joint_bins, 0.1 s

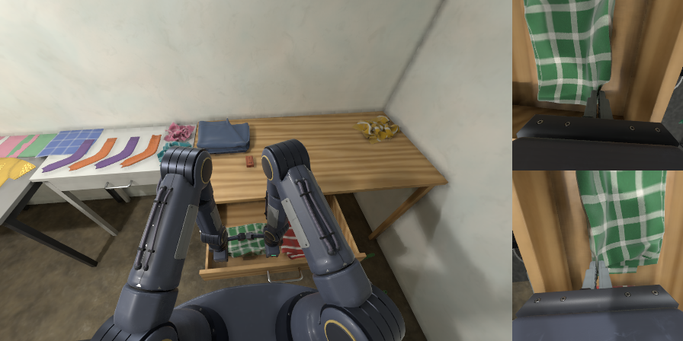R joints -24 76 -19 115 -26 -8 -46, 354 -87 728, 4 9 -100, 100 0 4, 4. L joints -22 75 -17 115 -1 -7 -72, 355 92 728, 4 -7 -100, -100 0 -4, 3. Torso joints 584. Base. Head -6 49. Camera 51 -7 1598, 65 -6 -75, -10 -100 0

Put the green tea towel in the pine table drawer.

129 129 129 127 128 130 128 1 130 129 129 127 127 129 128 0 128 128 128 128 128 128
